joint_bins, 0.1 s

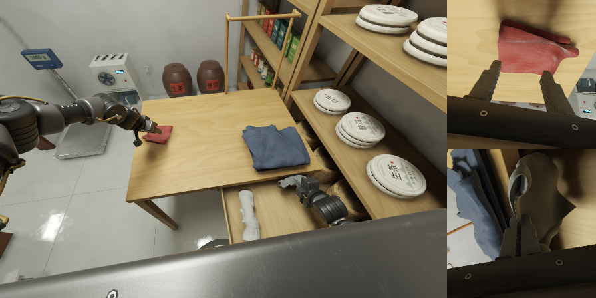R joints -24 0 32 121 -40 -40 111, 382 -380 828, 78 -3 -62, -62 2 -79, 3. L joints 86 26 -121 67 -33 -4 -62, 717 254 889, 45 -15 -88, 31 95 0, 56. Torso joints 818. Base. Head -9 54. Camera 122 -11 1503, 58 -9 -81, -15 -99 0

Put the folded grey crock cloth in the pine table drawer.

127 128 128 129 128 125 129 0 128 128 128 128 128 128 128 129 128 128 128 128 128 128
